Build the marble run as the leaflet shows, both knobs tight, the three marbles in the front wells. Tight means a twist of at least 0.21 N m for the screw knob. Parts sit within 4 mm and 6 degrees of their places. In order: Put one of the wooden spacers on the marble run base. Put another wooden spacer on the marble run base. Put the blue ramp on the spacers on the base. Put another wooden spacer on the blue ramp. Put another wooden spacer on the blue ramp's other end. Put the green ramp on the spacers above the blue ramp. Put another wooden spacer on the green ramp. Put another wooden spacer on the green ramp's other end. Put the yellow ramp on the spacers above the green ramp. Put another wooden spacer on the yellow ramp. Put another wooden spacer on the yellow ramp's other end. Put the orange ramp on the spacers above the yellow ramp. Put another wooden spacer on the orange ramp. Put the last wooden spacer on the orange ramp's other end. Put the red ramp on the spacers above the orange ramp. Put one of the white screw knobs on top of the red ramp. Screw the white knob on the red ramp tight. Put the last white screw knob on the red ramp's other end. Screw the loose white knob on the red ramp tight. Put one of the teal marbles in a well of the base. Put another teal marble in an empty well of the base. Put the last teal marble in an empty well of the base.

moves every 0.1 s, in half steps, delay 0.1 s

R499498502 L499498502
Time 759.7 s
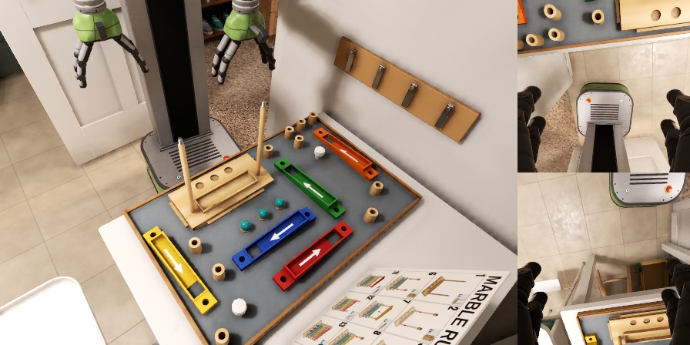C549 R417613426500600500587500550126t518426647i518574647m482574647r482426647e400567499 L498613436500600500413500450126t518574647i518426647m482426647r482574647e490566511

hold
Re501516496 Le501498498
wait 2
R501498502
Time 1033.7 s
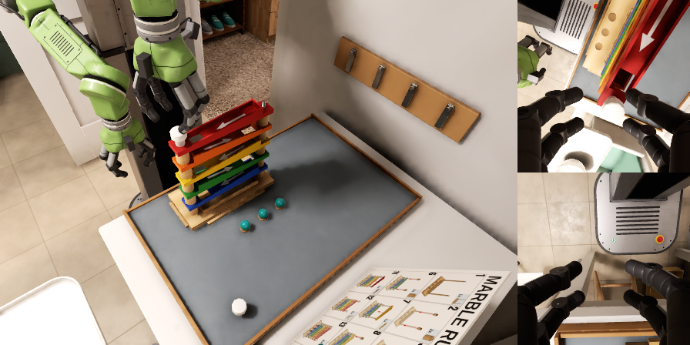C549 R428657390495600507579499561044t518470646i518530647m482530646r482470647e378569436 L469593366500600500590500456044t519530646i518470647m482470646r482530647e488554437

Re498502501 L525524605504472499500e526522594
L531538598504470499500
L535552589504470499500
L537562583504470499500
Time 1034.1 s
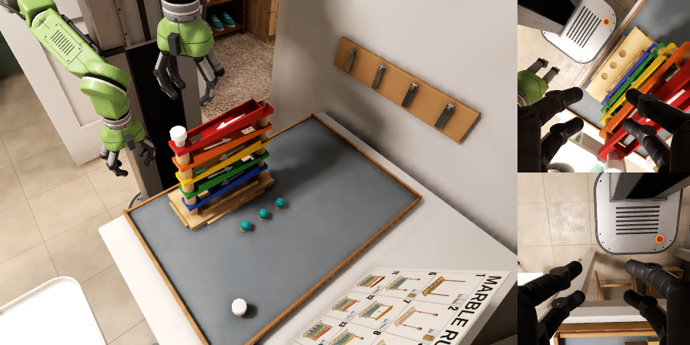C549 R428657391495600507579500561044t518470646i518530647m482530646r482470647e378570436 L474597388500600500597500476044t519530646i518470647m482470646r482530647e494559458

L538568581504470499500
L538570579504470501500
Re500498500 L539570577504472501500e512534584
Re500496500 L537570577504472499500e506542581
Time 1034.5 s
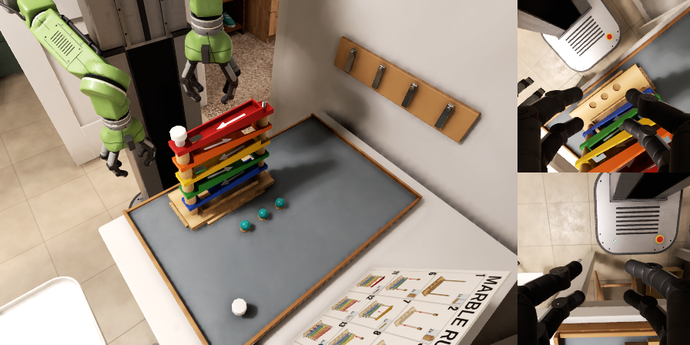C549 R428657390495600507579500561044t518470646i518530647m482530646r482470647e378570436 L482611406500600503600500499044t519530646i518470647m482470646r482530647e499565477

L536570572502470499500
L534574570504468501500
L533578569504468501500
L531580567504468499500
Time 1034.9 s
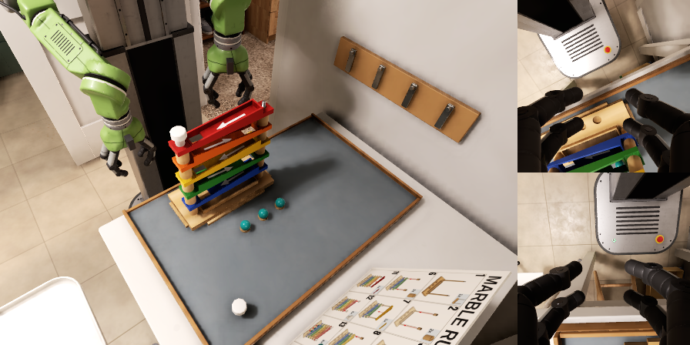C549 R428657391495600507579500561044t518470646i518530647m482530646r482470647e378570436 L489627422498600505598501521044t519530646i518470647m482470646r482530647e498570495

L532580565502466499500
L532580565502466501500
L530576562502468501500
L528572558502470501500
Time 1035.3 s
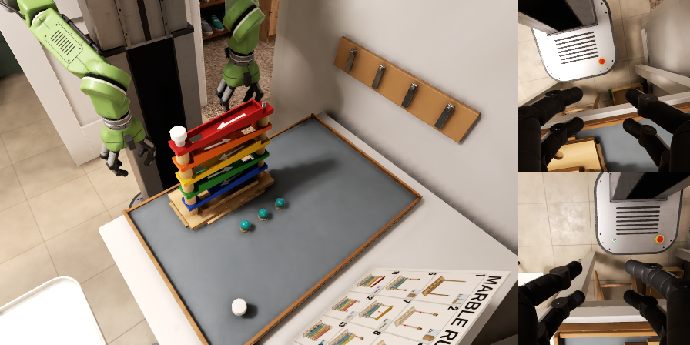C549 R428657391495600507579500561044t518470646i518530647m482530646r482470647e378570436 L496644436496600506589500545044t519530646i518470647m482470646r482530647e489568507

L522558546502476501500
L516540532502484501500
L510520515501492498500
Le488516505
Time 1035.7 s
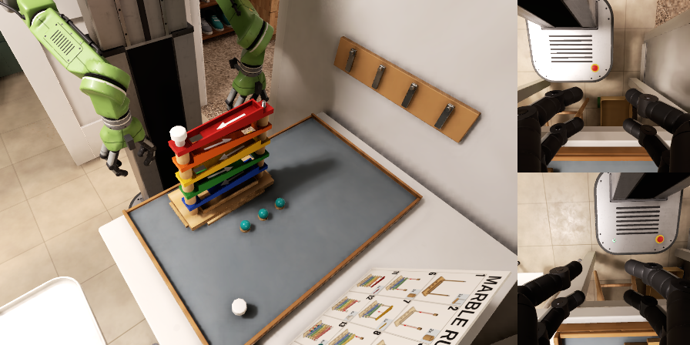C549 R428657391495600507579500561044t518470646i518530647m482530646r482470647e378570436 L500657447494600507580501560044t519530646i518470647m482470646r482530647e470568505

Le498516508
hold
L500500500 B500499500
B500492500
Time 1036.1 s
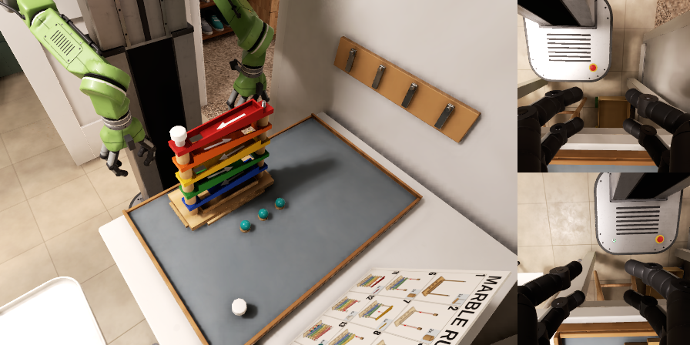C549 R428657391495600507579500561044t518470646i518530647m482530646r482470647e378570436 L501658447495600507579500561044t519530646i518470647m482470646r482530647e469568506

B500480500
B500473500
B499476500
B499488500
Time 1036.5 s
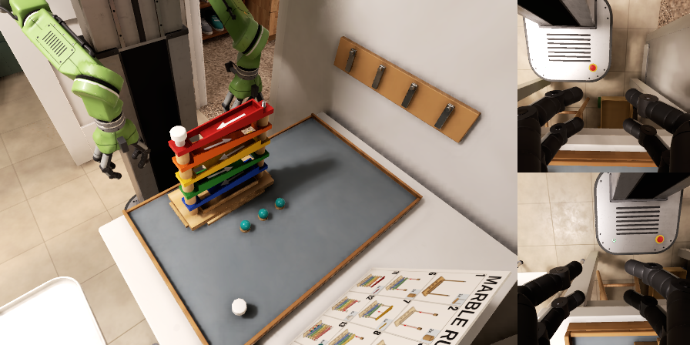C549 R423657387494600507579500562044t518470646i518530647m482530646r482470647e373570432 L496658444494600506579501561044t519530646i518470647m482470646r482530647e464568502

hold
hold
hold
hold
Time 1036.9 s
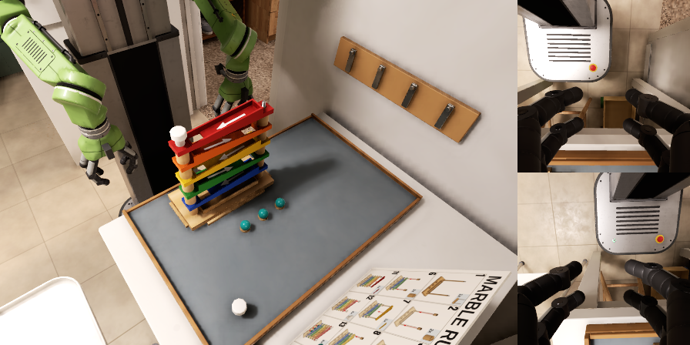C549 R419657384495600507579499561044t518470646i518530647m482530646r482470647e369570429 L492658441495600507579500561044t519530646i518470647m482470646r482530647e460568499

hold
hold
L495498495
hold
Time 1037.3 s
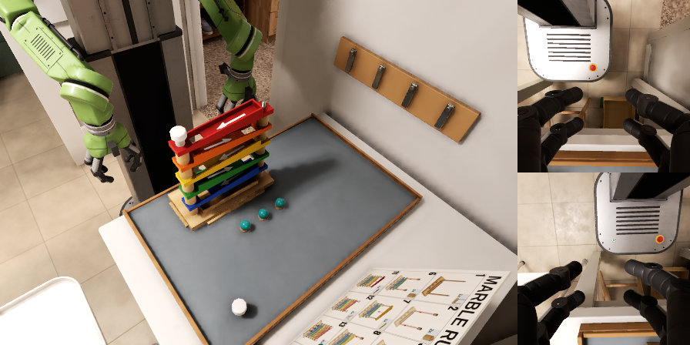C549 R420657385495600507579500561044t518470646i518530647m482530646r482470647e370570430 L493658442495600507579500561044t519530646i518470647m482470646r482530647e462568500

hold
R517496484500492500500
R529492464500484500500
R540488447500474500500
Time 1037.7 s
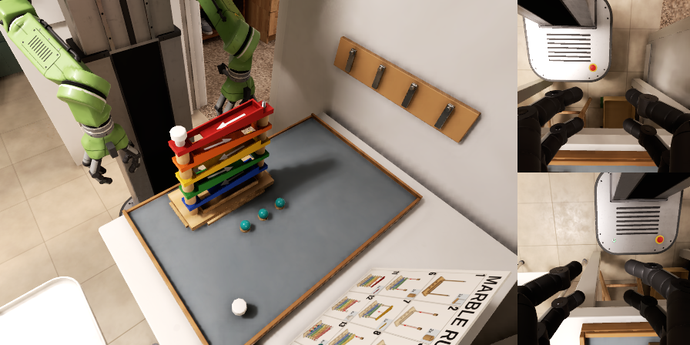C549 R421657383495600507578500563044t518470646i518530647m482530646r482470647e371570430 L493658441495600507579500561044t519530646i518470647m482470646r482530647e461568500

R550486433498468499500
R555484424498466499500
R555484422500464500500
R556484424500464500500
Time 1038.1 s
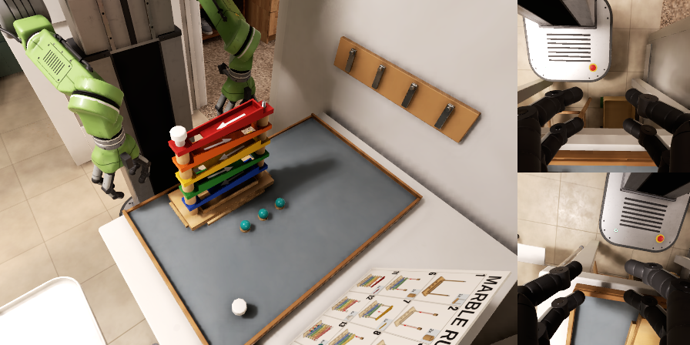C549 R431654370494600505562500579044t518470646i518530647m482530646r482470647e382578422 L493658441495600507579500561044t519530646i518470647m482470646r482530647e461568500

R556484424498464499500
R556482424499464498500
R556482424499464498500
R556484424498464499500
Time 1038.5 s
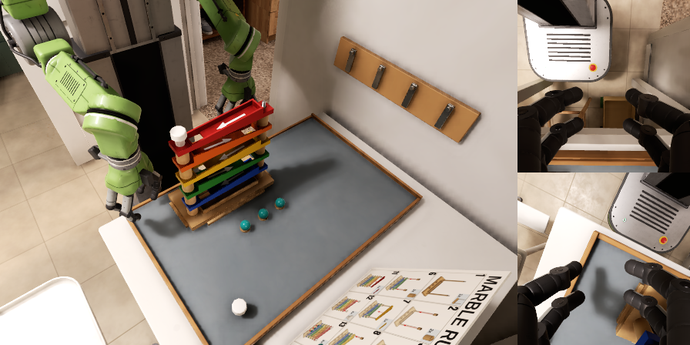C549 R443650354494600503538500592044t518470646i518530647m482530646r482470647e395585409 L493658441495600507579500561044t519530646i518470647m482470646r482530647e461568500

R556484426500464500500
R558484427501466498500
R561484430499466498500
R566486435499464498500
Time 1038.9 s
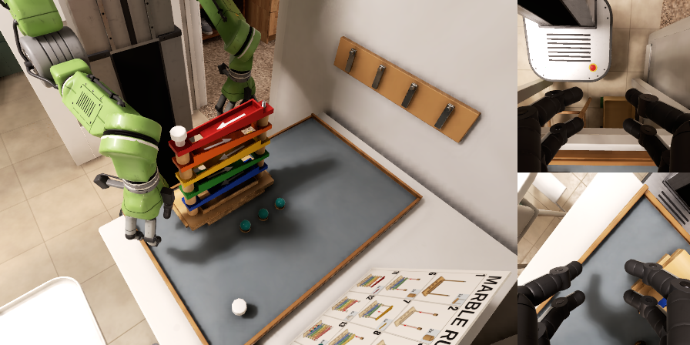C549 R455647337494600501512499599044t518470646i518530647m482530646r482470647e408587394 L493658441495600507579500561044t519530646i518470647m482470646r482530647e461568500

R569488440499464496500
R571490445499464496500
R575492448499464496500
R578492451499464496500
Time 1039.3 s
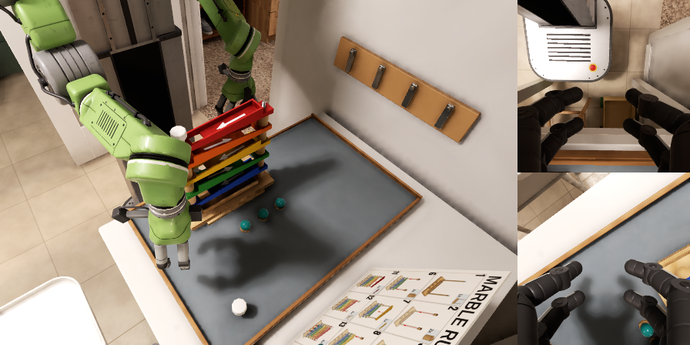C549 R470645324496600500485499599044t518470646i518530647m482530646r482470647e421586380 L493658441495600507579500561044t519530646i518470647m482470646r482530647e461568500

R579492454499464496500
R581492456499466496500
R583492457501466496500
R580496460501466496500
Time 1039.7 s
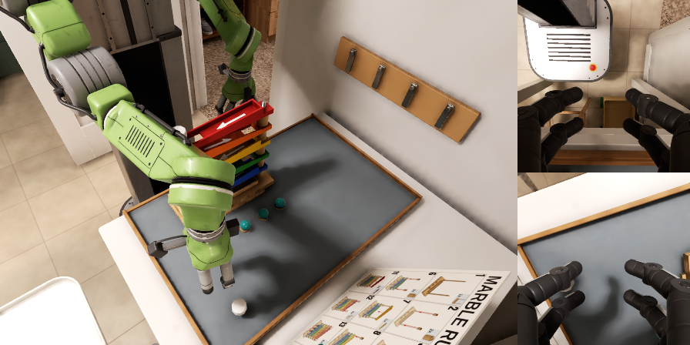C549 R488643313498600500459500591044t518470646i518530647m482530646r482470647e434581368 L493658441495600507579500561044t519530646i518470647m482470646r482530647e461568500

R572500466499470498500
R546516478499480498500
R522528489499490498500
R505524497499496498500
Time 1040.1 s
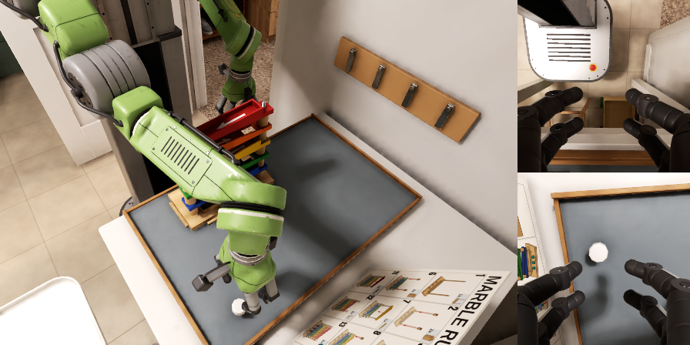C549 R503644306499600500440499580044t518470646i518530647m482530646r482470647e447572358 L493658441495600507579500561044t519530646i518470647m482470646r482530647e461568500

hold
hold
hold
hold
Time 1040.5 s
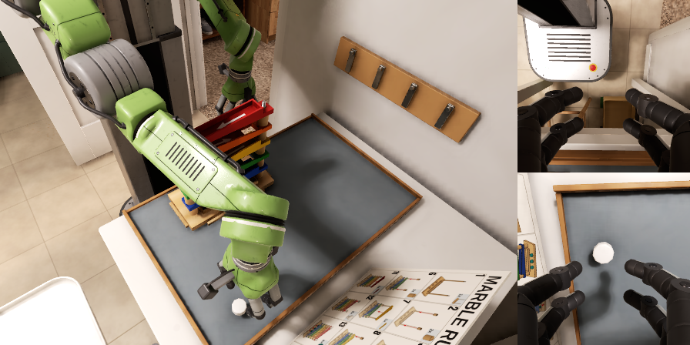C549 R504648305500600500439500579044t518470646i518530647m482530646r482470647e448571357 L493658441495600507579500561044t519530646i518470647m482470646r482530647e461568500

R499508502e500512500 L500508500e500510500
R499518502e500524500 L500520500e500520500
R498522501e500526500 L498522501e500524500
R498512499e500514500 L498512501e499512502
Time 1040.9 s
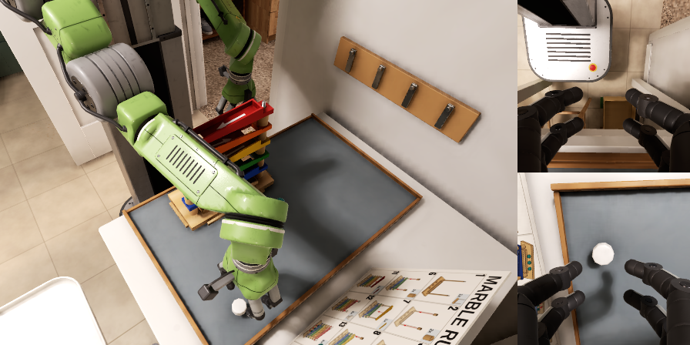C549 R504650305500600500439500579044t518470646i518530647m482530646r482470647e448574357 L493660441495600507579500561044t519530646i518470647m482470646r482530647e461570500

Re500504500 L498504501e500502500
Le501500498
hold
hold
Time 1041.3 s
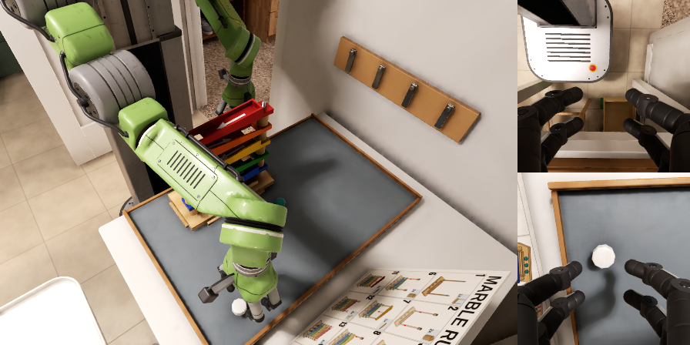C549 R504651305500600500439500579044t518470646i518530647m482530646r482470647e448576357 L493662441495600507579500561044t519530646i518470647m482470646r482530647e461572500

R498516501
R496532501
R496538501
R496532501500500500500
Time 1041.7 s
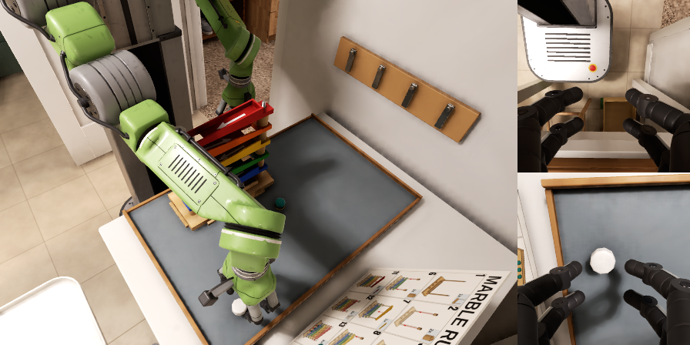C549 R503656305500600500439500579044t518470646i518530647m482530646r482470647e449575357 L493662441495600507579500561044t519530646i518470647m482470646r482530647e462572500

R498518501
hold
hold
Rt500503500i500497500m500498500r500503500
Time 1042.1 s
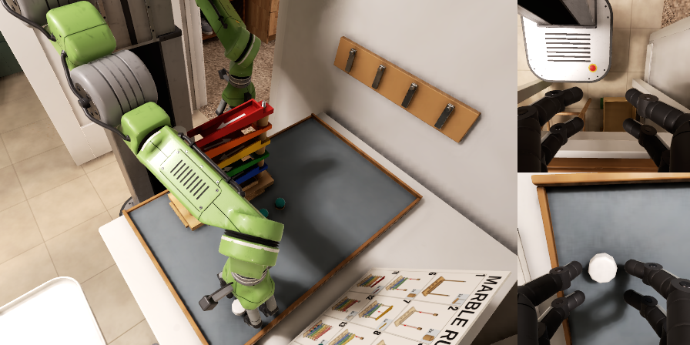C549 R503660305500600500439500579044t518470646i518530647m482530646r482470647e449575356 L493662441495600507579500561044t519530646i518470647m482470646r482530647e461572500

Rt500508500i500492500m500492500r500509500
Rt500512500i500488500m500489500r500512500
Rt500512500i500488500m500489500r500512500
Rt500505500i500492500m500492500r500504500
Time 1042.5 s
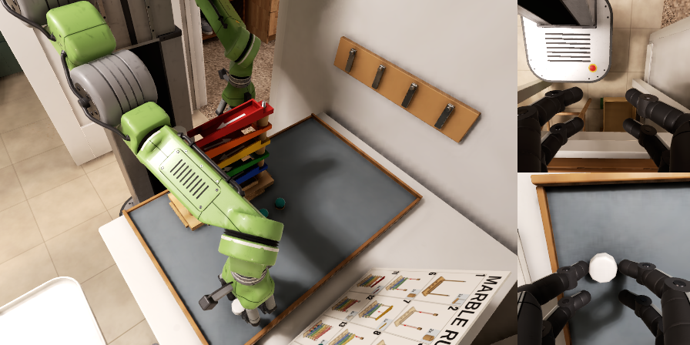C549 R503660305500600500439500579026t518479647i518522647m482522646r482479647e449575356 L493662441495600507579500561044t519530646i518470647m482470646r482530647e461572500

R498500501t500503499i500494498m500496499r500505498
Rt500508496i500486494m500491496r500510495
Rt500513494i500480491m500486493r500517492
Rr500513494
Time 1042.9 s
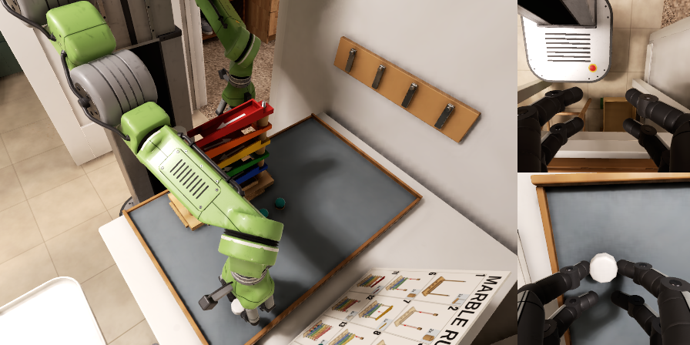C549 R503660305500600500439500579024t518480647i518520647m482513644r482488644e449575356 L493662441495600507579500561044t519530646i518470647m482470646r482530647e461572500

Rt500516494i500480492m500490496r500510496
Rm500494498r500506498
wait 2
R499494502 L499494502
R499484502e502482499 L499484502e498486499
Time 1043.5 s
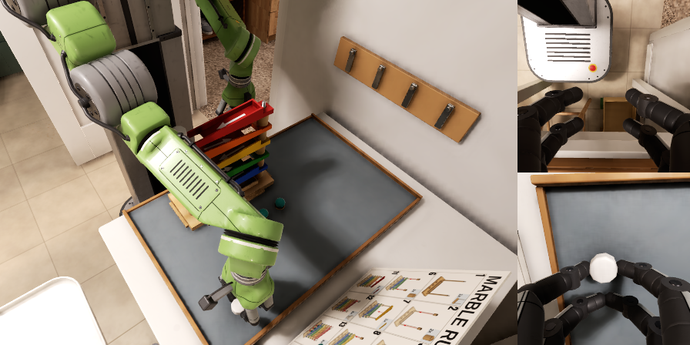C549 R503660305500600500439500579023t518481646i518519646m482507642r482495641e449575356 L493662441495600507579500561044t519530646i518470647m482470646r482530647e461572500

R500472500e503468497 L498474499e500476500
R498470499e503468497 L498474499e502474499
R498484501 L498486501e501484498
hold
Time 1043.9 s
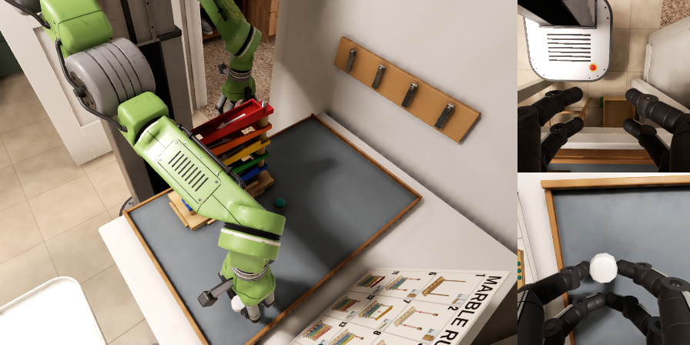C549 R503655305500600500439500579023t518481646i518519646m482507642r482495641e449570356 L493657441495600507579500561044t519530646i518470647m482470646r482530647e461568500

hold
R499474502
R498446506500496500500
R498430522500488500500
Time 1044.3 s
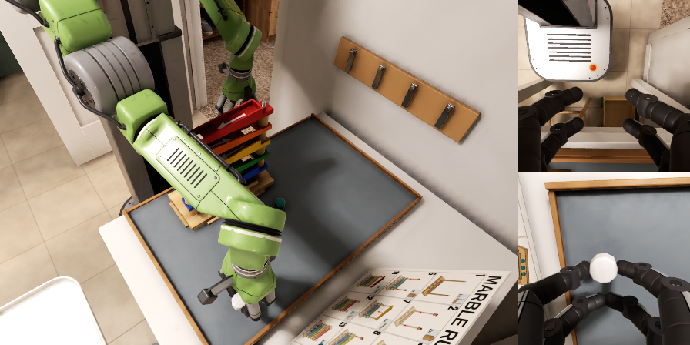C549 R504651305500600500438500579023t518481646i518519646m482507642r482495641e449570356 L493657441495600507579500561044t519530646i518470647m482470646r482530647e461567500

R499426541500478500500
R499432554500468500500
R502442561502462501500
R501446565501462502500e491514533
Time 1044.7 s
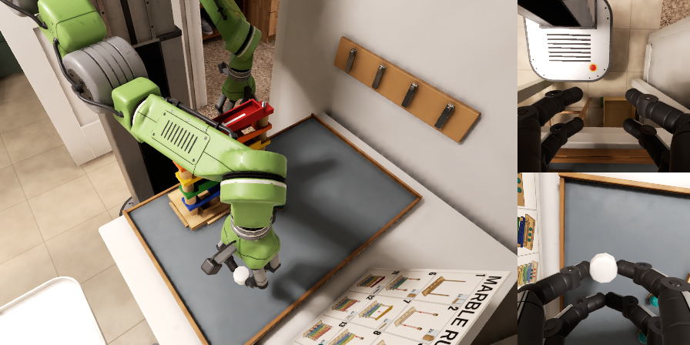C549 R504636314501600499425501566023t518481646i518519646m482507642r482495641e445574363 L493657441495600507579500561044t519530646i518470647m482470646r482530647e462567500

R503448565501462502500e491512531
R501448565502462501500e492508527
R501446565502460501500e495504526
R501446565502460501500
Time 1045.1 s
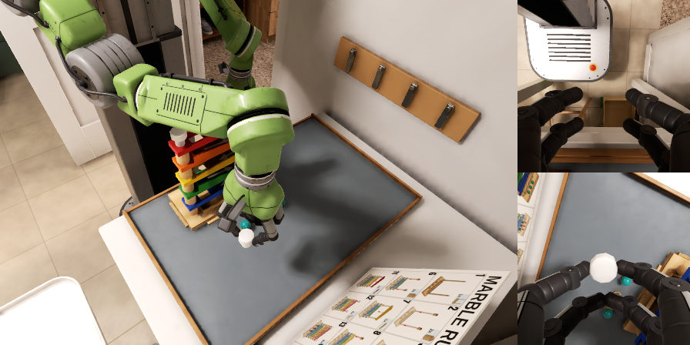C549 R504625328500600500409501542023t518481646i518519646m482507642r482495641e442577370 L493657441495600507579500561044t519530646i518470647m482470646r482530647e461567500

R503446565502462501500
R503448565501462502500
R503448565501462502500
R501446565502462501500
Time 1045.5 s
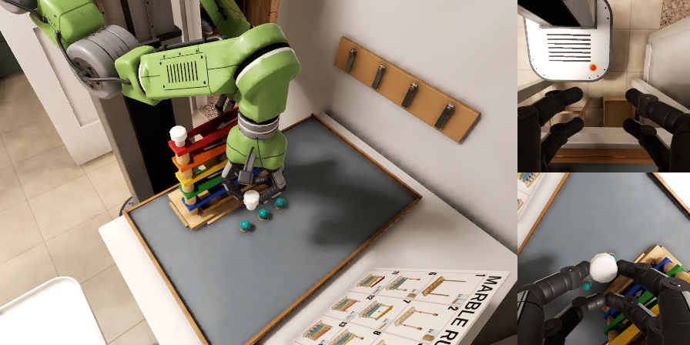C549 R505613342500600499401500515023t518481646i518519646m482507642r482495641e441576376 L493657441495600507579500561044t519530646i518470647m482470646r482530647e462567500

R501446563502460501500
R501450563501460502500
R501452565501462502500
R497458562502462501500e485446523 Le500502500
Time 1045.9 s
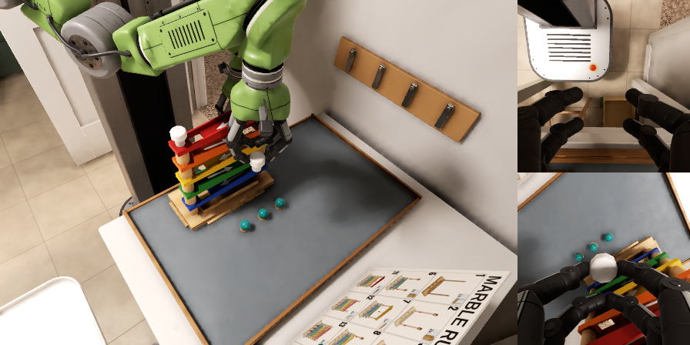C549 R505602355500600499401500486023t518481646i518519646m482507642r482495641e439569381 L493657441495600507579500561044t519530646i518470647m482470646r482530647e462567500

R496464559502462501500e484454520 Le500504500
R496470557502462501500
R496476557500462500500
R496478567500464500500
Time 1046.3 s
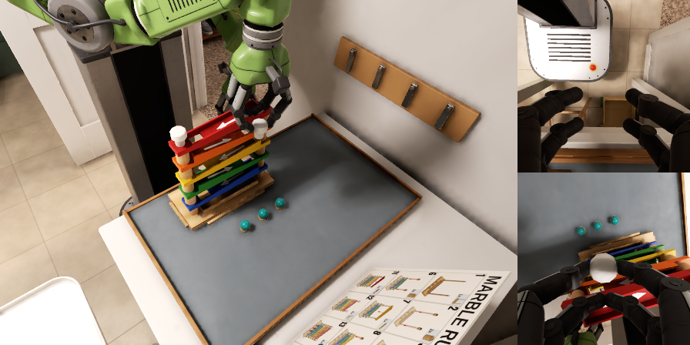C549 R505595368499600500409499458023t518481646i518519646m482507642r482495641e436560386 L493657441495600507579500561044t519530646i518470647m482470646r482530647e461568500

R496476582502466501500
R496482590502476501500
R496490590502486501500
R496504574
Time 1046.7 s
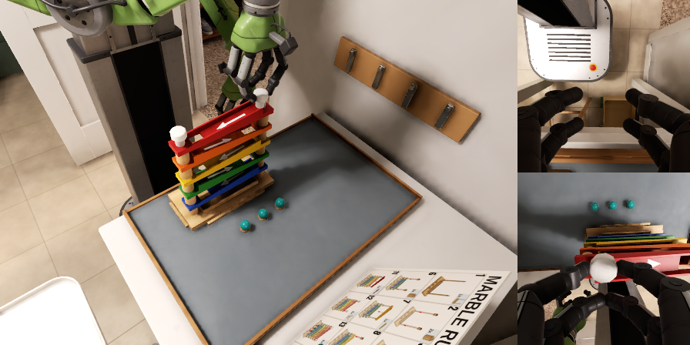C549 R504591386500600499420499440023t518481646i518519646m482507642r482495641e433556391 L493657441495600507579500561044t519530646i518470647m482470646r482530647e461568500

R498514551
R499512525
hold
hold
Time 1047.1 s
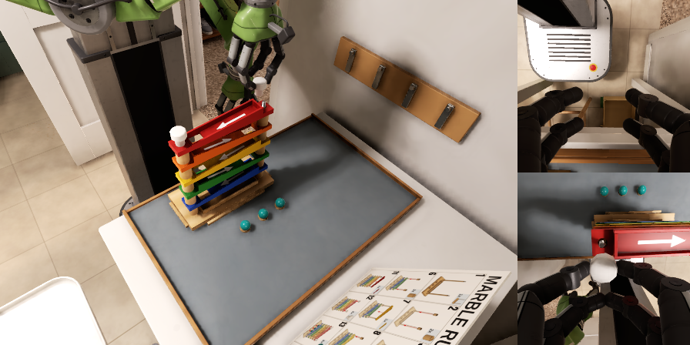C549 R504593396499600500421499439023t518481646i518519646m482507642r482495641e432557394 L493657441495600507579500561044t519530646i518470647m482470646r482530647e461568500

hold
hold
hold
hold
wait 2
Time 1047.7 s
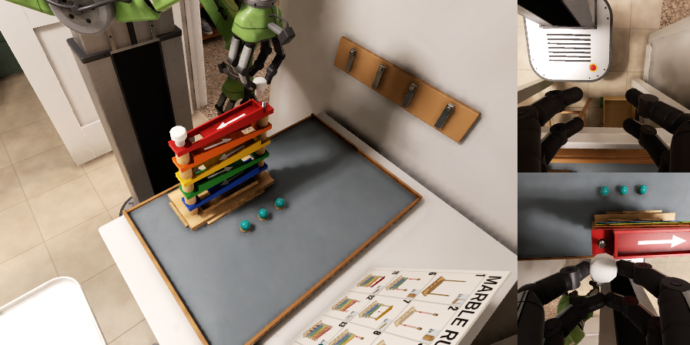C549 R504593396499600500421500439023t518481646i518519646m482507642r482495641e432557394 L493657441495600507579500561044t519530646i518470647m482470646r482530647e461568500

R499500496
R502500492
R507500491
R507500491
R507502491
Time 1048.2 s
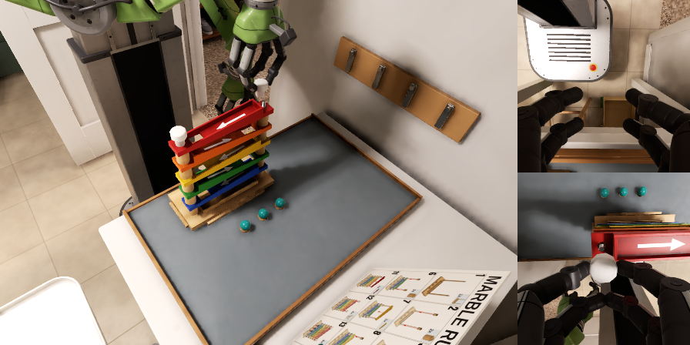C549 R505593394499600500421500439023t518481646i518519646m482507642r482495641e433557394 L493657441495600507579500561044t519530646i518470647m482470646r482530647e461568500

R507502491
R505502491
R502504494
R501508498
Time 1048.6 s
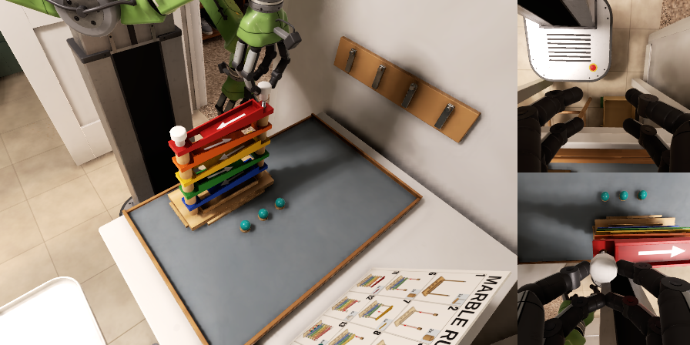C549 R507593393499600500421499439023t518481646i518519646m482507642r482495641e435557393 L493657441495600507579500561044t519530646i518470647m482470646r482530647e461568500

R498510499
R498510499
R498510499
R498512499
